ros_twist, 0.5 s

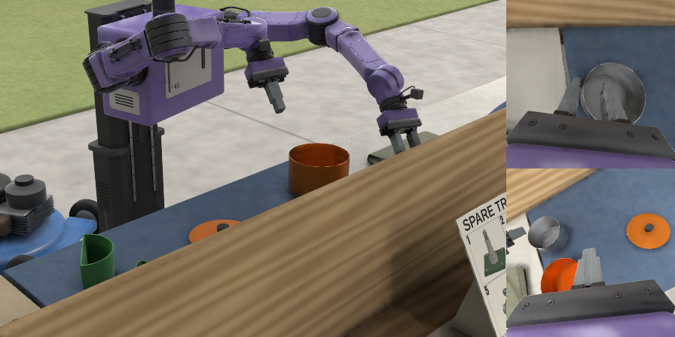R 445 -43 255, 62 -33 -71, -53 -85 -7, 0. L 740 104 139, 58 -40 -71, -53 -85 5, 35. Base. Camera 1401 -1577 902, -51 76 -41, 83 56 0

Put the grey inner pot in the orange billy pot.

right_twist: {linear: {x: 0.000, y: 0.000, z: 0.000}, angular: {x: 0.00, y: 0.00, z: 0.00}}
right_gripper: {position: 0.000}
left_twist: {linear: {x: 0.005, y: 0.000, z: -0.013}, angular: {x: 0.00, y: 0.00, z: 0.00}}
left_gripper: {position: 0.035}
cmd_vel: {linear: {x: 0.000, y: 0.000}, angular: {z: 0.000}}
